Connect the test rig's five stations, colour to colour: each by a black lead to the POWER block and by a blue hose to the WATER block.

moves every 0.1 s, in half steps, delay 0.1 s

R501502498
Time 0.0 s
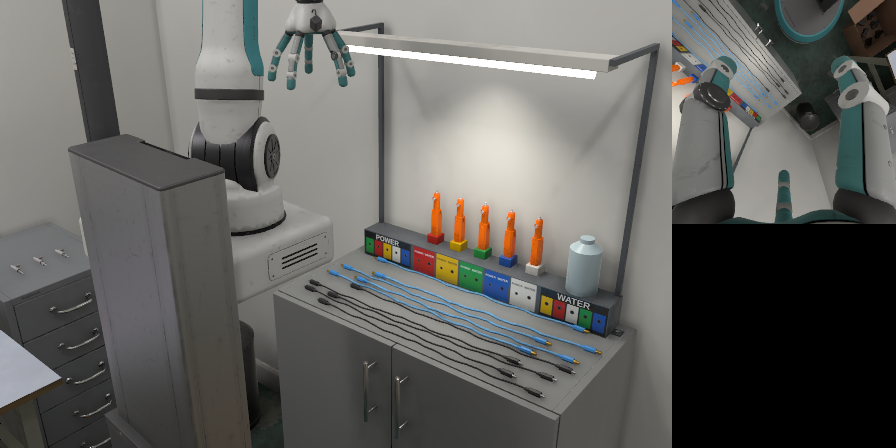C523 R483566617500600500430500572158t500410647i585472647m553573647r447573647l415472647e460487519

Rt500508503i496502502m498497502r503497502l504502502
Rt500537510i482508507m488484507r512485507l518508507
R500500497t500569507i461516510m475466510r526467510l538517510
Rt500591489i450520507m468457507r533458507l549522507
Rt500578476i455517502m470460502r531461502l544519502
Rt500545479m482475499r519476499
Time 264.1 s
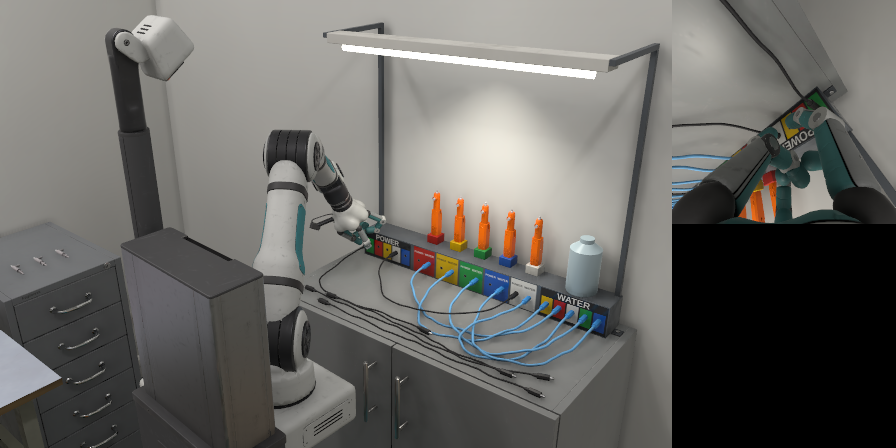C523 R511695681539588529571452551039t500528600i516495645m516522608r484522608l485495646e473597572

R540506391497560503500
R541510392499560502500
R541510392499558502500
R541510392499558502500
R541510392499560502500
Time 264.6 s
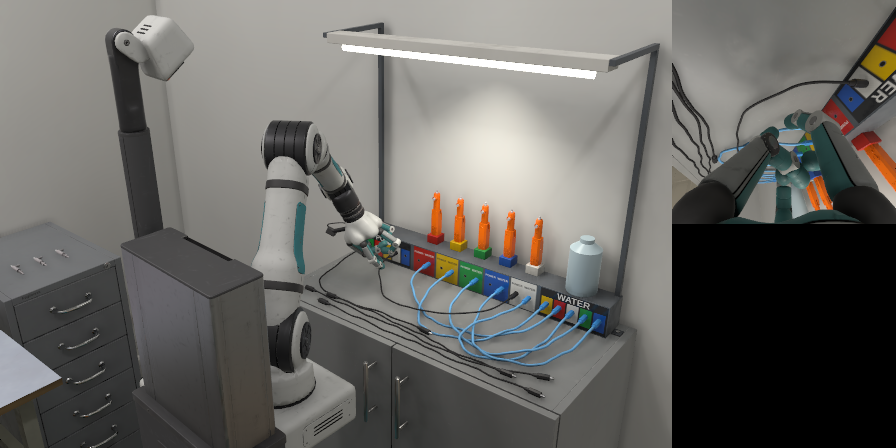C523 R522696651545589504589455506039t500528600i514495646m516522608r484522608l486496647e474590562

R541510392499558502500
R543510393499558502500
R543512393499558502500
R540510396500556503500
R534508410500548503500
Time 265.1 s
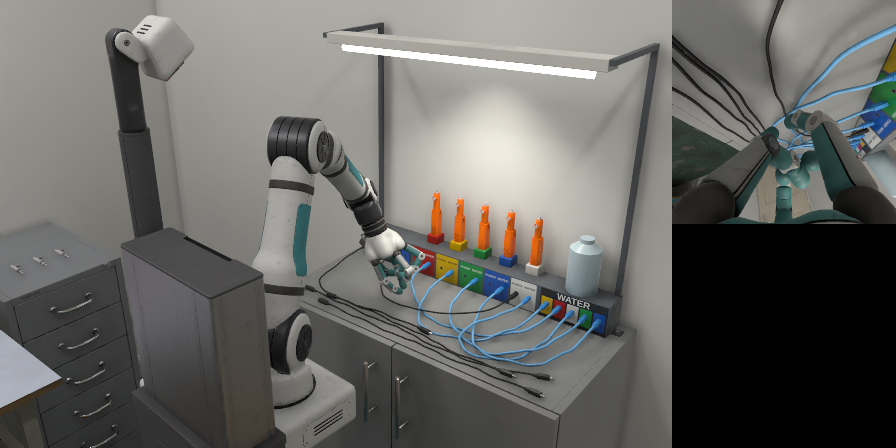C523 R533698620539590480579457457039t500528600i514496646m516522608r484522608l486496647e478586554

R530506424500540500500
R521506442500530500500
R514504460500520500500
R508504481500512500500
hold
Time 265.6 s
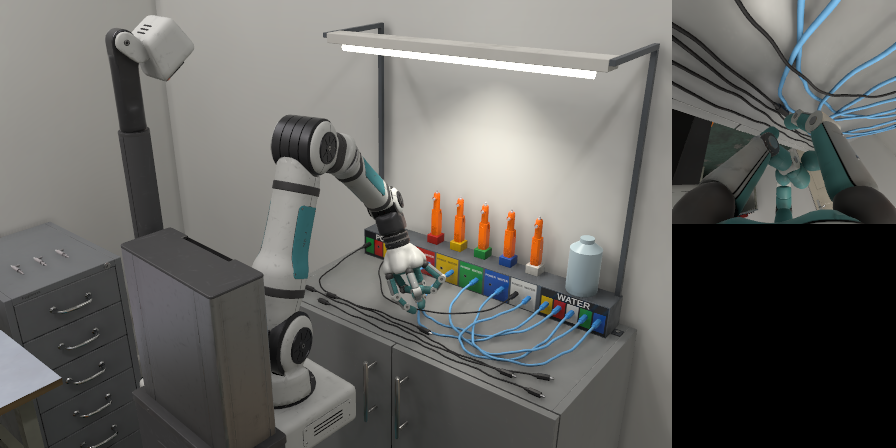C523 R540700601528591469560458432039t500528600i514496646m516522608r484522608l486496647e481585548

hold
hold
hold
hold
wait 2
R490516515503500490500
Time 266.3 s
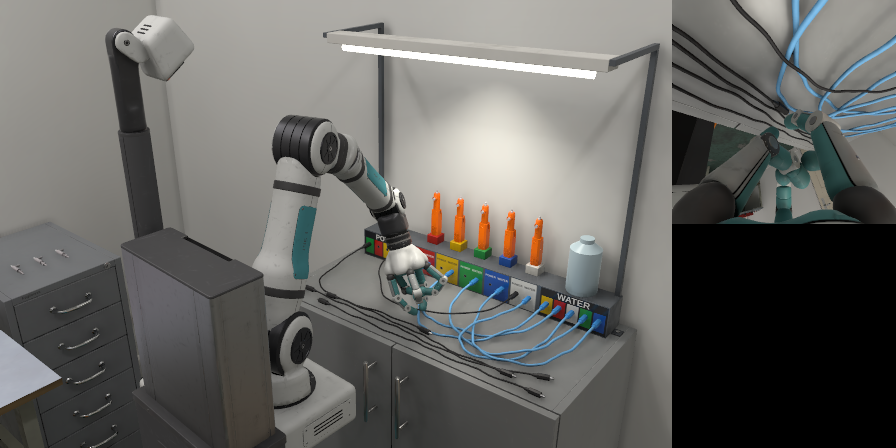C523 R540700601528591469559458431039t500528600i514496646m516522608r484522608l486496647e481585548

R482530529508502481500
R479538532509502479500
R482540529509502482500
R491534518507502488500
R496524505
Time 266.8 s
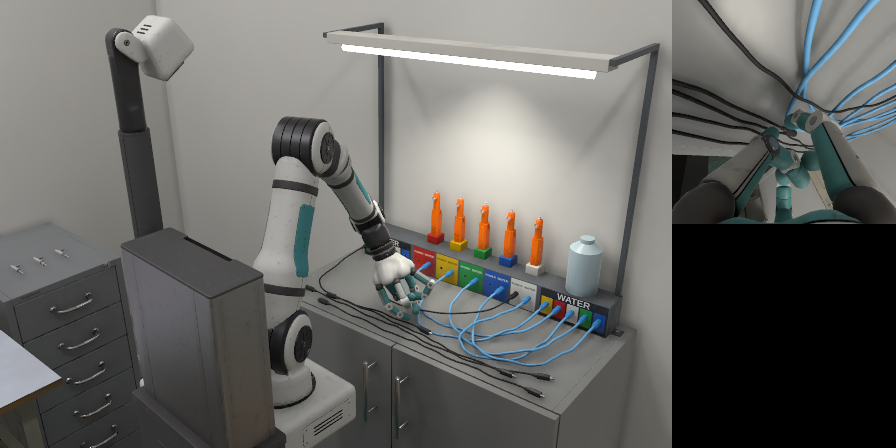C523 R536708608541587474551454427039t500528600i514496646m516522608r484522608l486496647e480587554

R497514503
R494510508500502500500
R488506518500504500500
R483502527500504500500
R482502529500506500500l499497501
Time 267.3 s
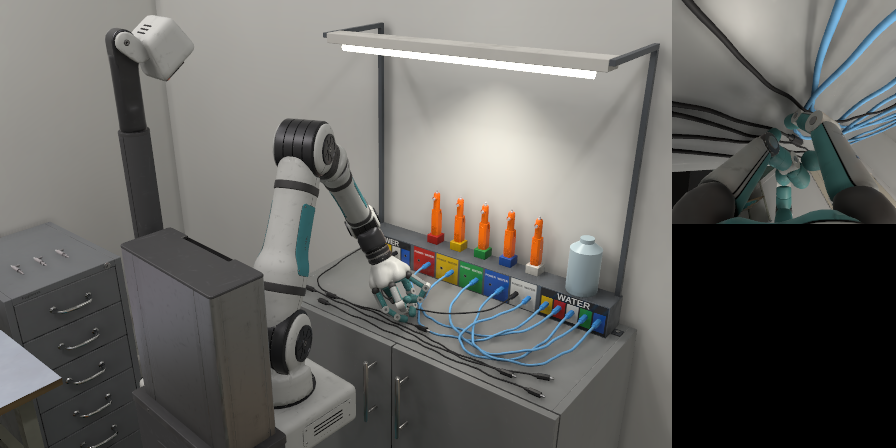C523 R534711612542587473549454426039t500528600i514496646m516522608r484522608l487498646e480589558

R483502527500506500500
R483502530502506501500
R483502530502506501500
R482502529500506500500
R483502527500506500500
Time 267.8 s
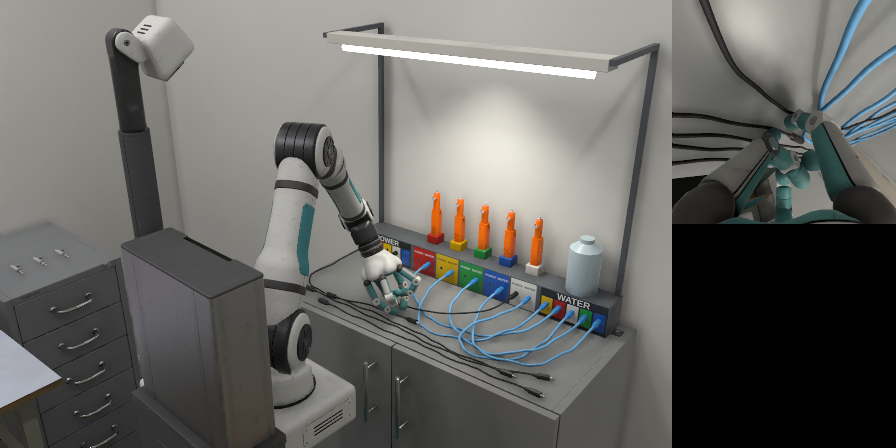C523 R529711621540587471544454423039t500528600i514496646m516522608r484522608l488498646e479592565

R487502523
R492498514
R495484506
R501466498500500503500
R512460476496500512500
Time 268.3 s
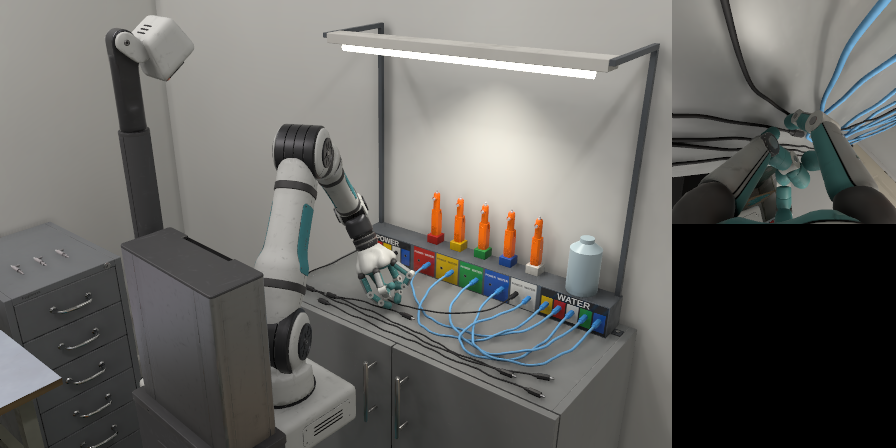C523 R526708625539587470543454422039t500528600i514496646m516522608r484522608l487496646e479593566

R521462455494500521500
R523472452492500522500
R519482461495500519500
R510492478497500510500
R503498493
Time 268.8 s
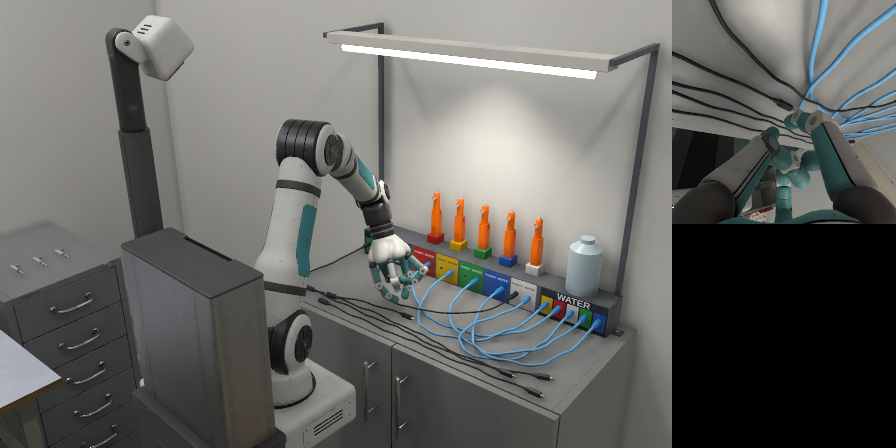C523 R531700615524591466551458425039t500528600i514496646m516522608r484522608l487496646e481589558

hold
hold
R502512501500492500500
R502524504500482500500
R501532506500476500500
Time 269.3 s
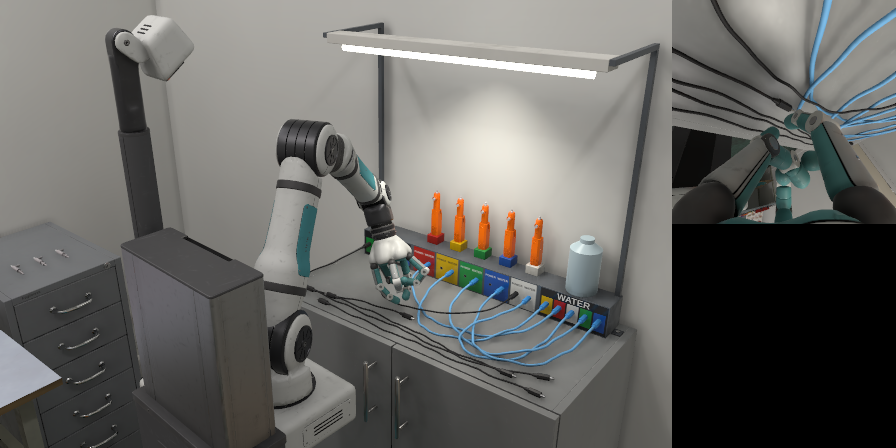C523 R531702616526591467556458428039t500528600i514496646m516522608r484522608l487496646e481589559

R501534506500476500500
R502534504500482500500
R502532501500488500500
R498528499
R498522499
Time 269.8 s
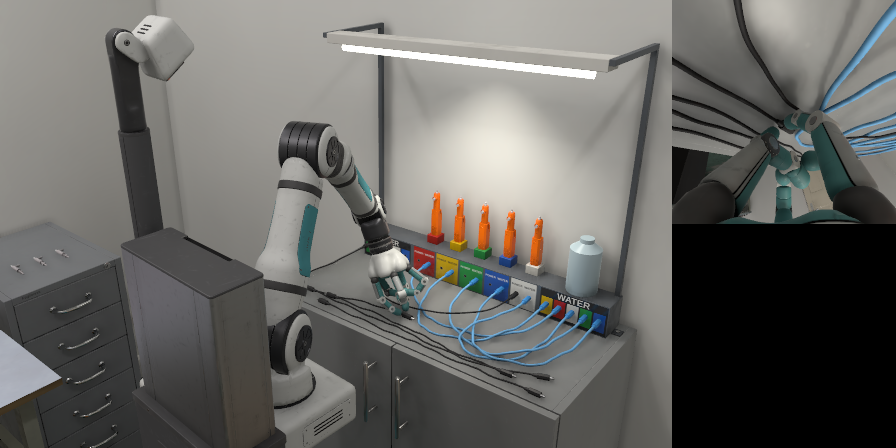C523 R532710617531590471566457438039t500528600i514496646m516522608r484522608l487496646e482591561

R501512498
Ri501499501l499498501
Ri501497502l499496502
Ri502496503l499494502
Ri489501497l510499498
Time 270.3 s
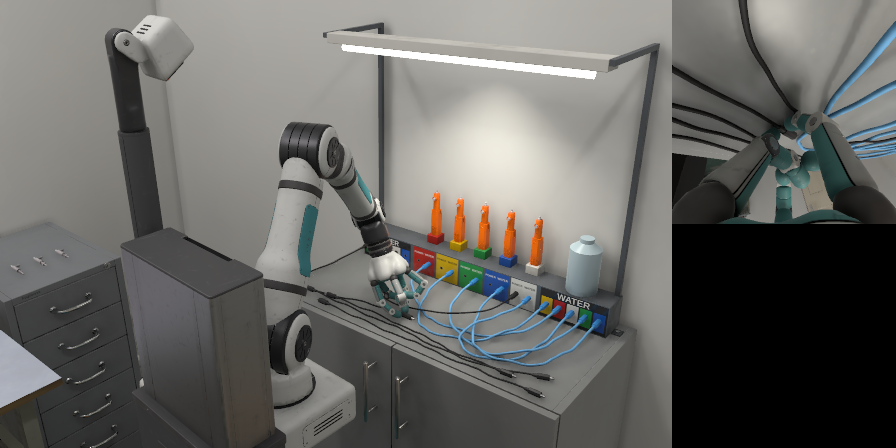C523 R531712617531591471566458438039t500528600i513497646m516522608r484522608l487497646e482591562

Ri478505484l523504484
Ri480505485l521505485
Ri484503488l516502488
Rl513500491
Ri486500491
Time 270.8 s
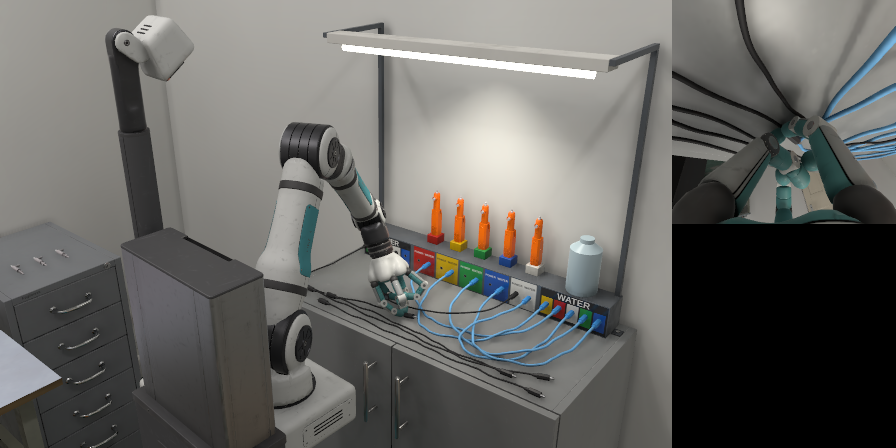C523 R532712617531591471566458438039t500528600i506500642m516522608r484522608l494500643e482592562

Rl513499492
hold
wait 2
R486498511
R471490526
R469484529500496500500
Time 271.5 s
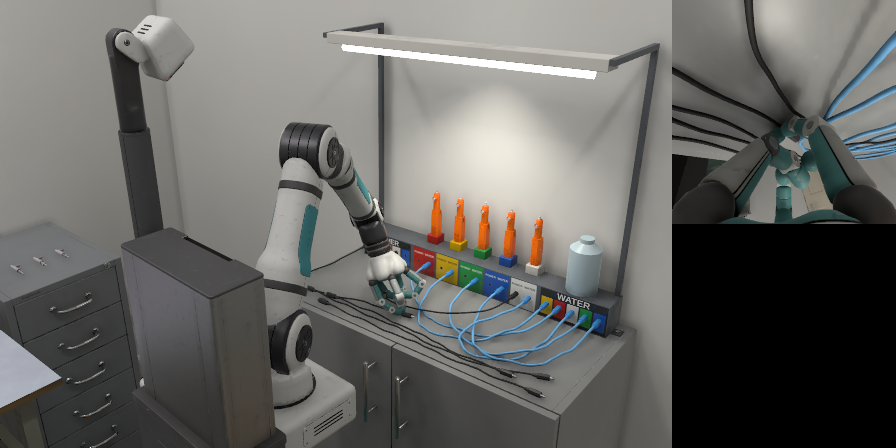C523 R529712619531591471566458438039t500528600i506499643m516522608r484522608l493499643e482592563

R477478522502488501500
R503468503502474501500
R530462485502462501500
R542460480503456503500
R543464481502454504500
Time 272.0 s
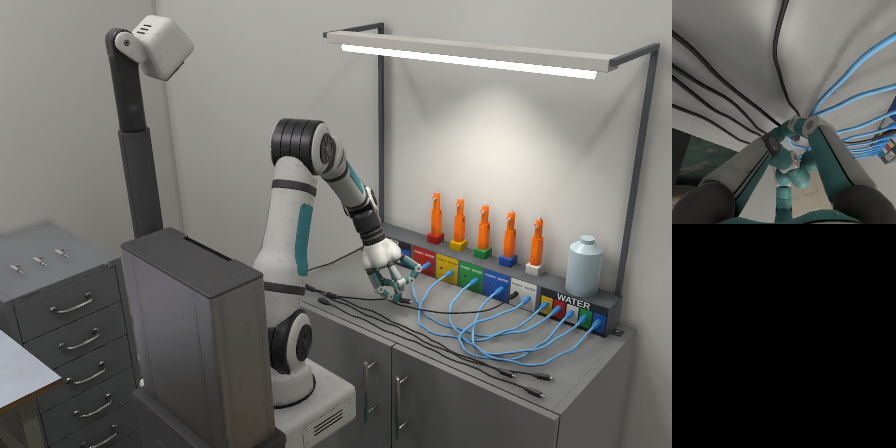C523 R530703621536591479579459454039t500528600i506499643m516522608r484522608l494499643e479588558

R539476490500454503500
R536488503502454501500
R537496512502454501500
R536500516499454502500
R535502518499452502500
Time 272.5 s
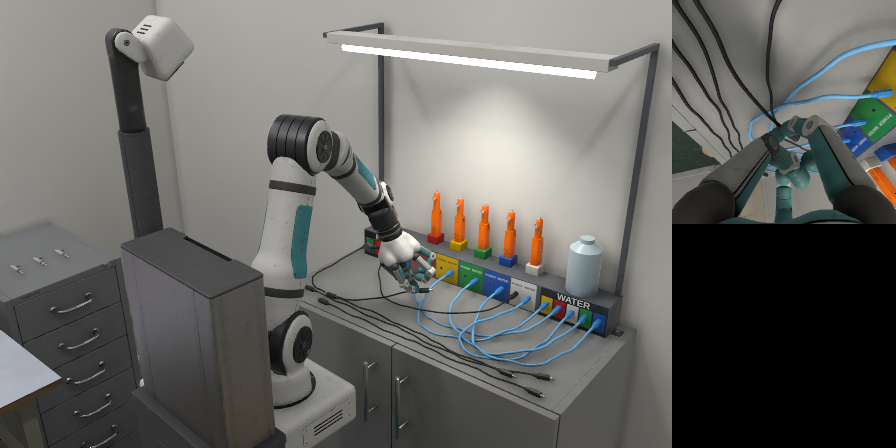C523 R541698622539592497592461492039t500528600i506499643m516522608r484522608l494499643e479584548

R535502518500452503500
R533500516500454503500
R535502518500454503500
R535502518500452503500
R535502518499452502500
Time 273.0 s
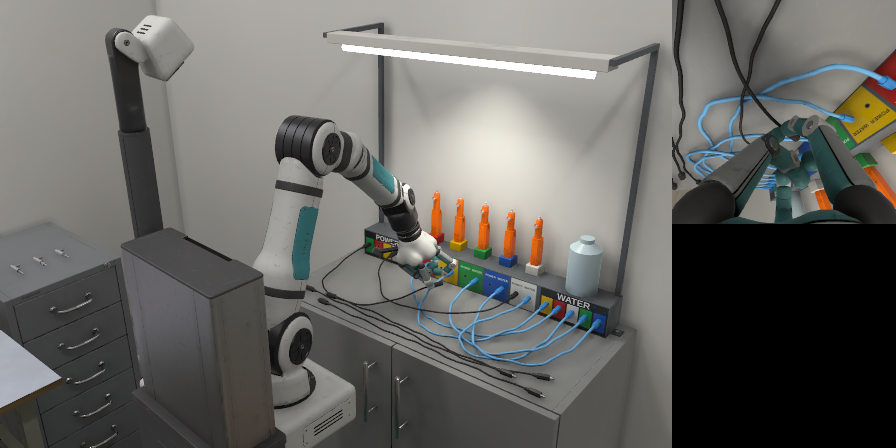C523 R550699628534593513587464534039t500528600i506499643m516522608r484522608l494499643e483585548

R536502519499454502500
R539506521500456500500
R543514527500462500500
R545522534499472502500
R539524531499482502500
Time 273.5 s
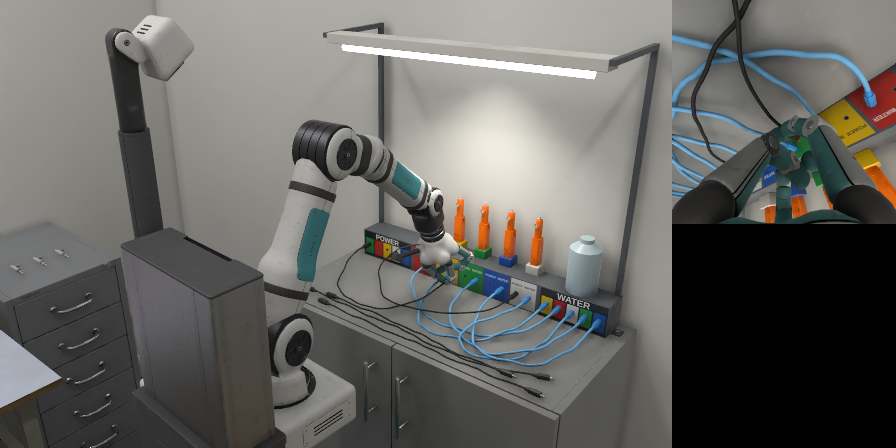C523 R563701636524594524566466567039t500528600i506499643m516522608r484522608l494499643e493590553

R528520523500490500500
R515510510
hold
hold
hold
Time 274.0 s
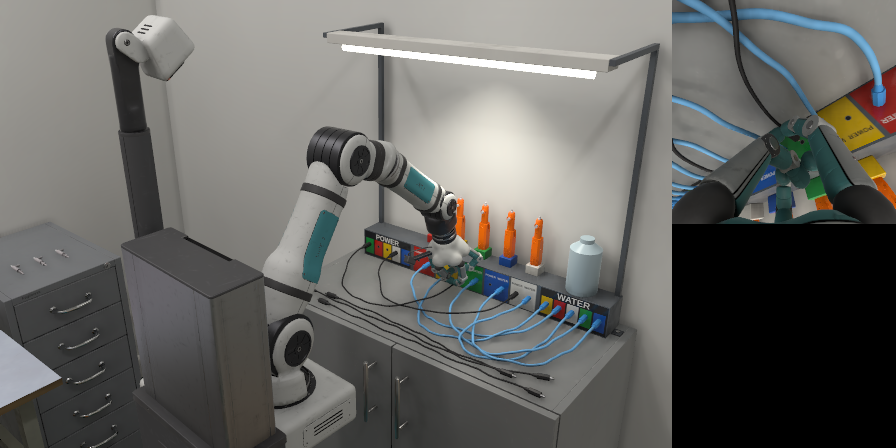C523 R567704640523594525563466570039t500528600i506499643m516522608r484522608l494499643e496593557

R503500503499500502500
R507500508497500503500
R508500509
R506500505
R505500504
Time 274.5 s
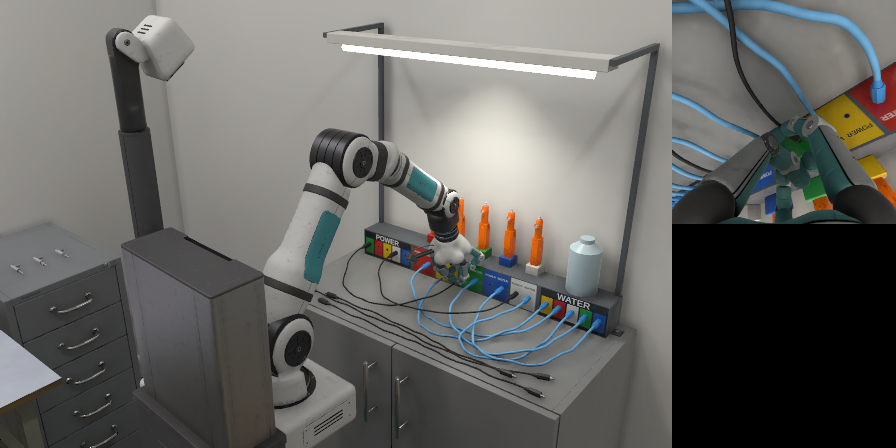C523 R568704641522595524563468570039t500528600i506499643m516522608r484522608l494499643e498595558

R505502504
R505500504501500498500
R505498504503500497500
R502498504504500498500
hold
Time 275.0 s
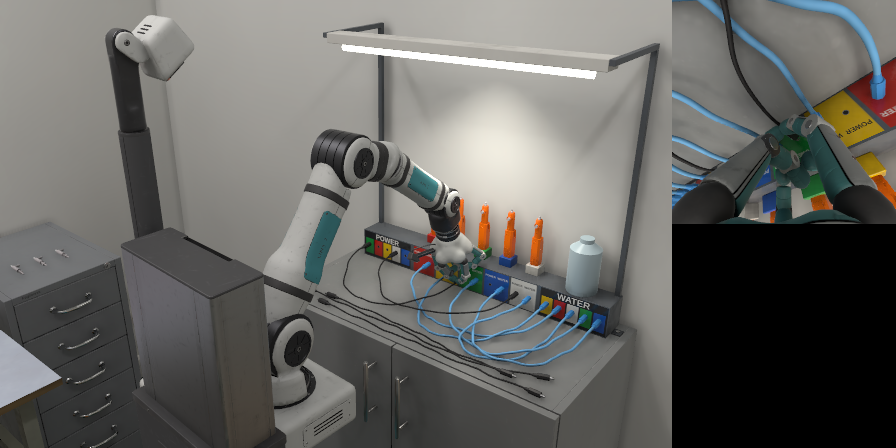C523 R569703642522594525563467570039t500528600i506497643m516522608r484522608l494497643e498595559

R503500500501500498500
hold
hold
hold
hold
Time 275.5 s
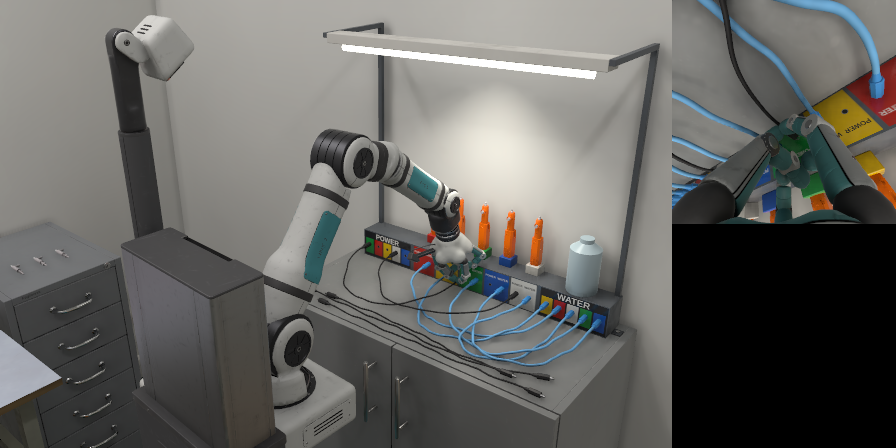C523 R569703642523594525563466570039t500528600i506497643m516522608r484522608l494497643e498595559

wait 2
R503500503505500497500
R503500505508500493500
R505498507508500493500
R507496508507500495500
R508498506504500495500
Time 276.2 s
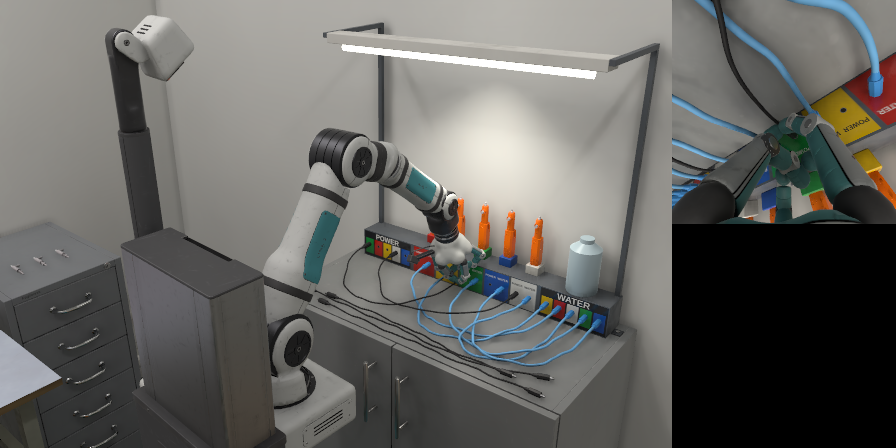C523 R569703643526592529562462568039t500528600i506495644m516522608r484522608l494494644e497594558

hold
hold
hold
R502500501
R501502498
R500502497
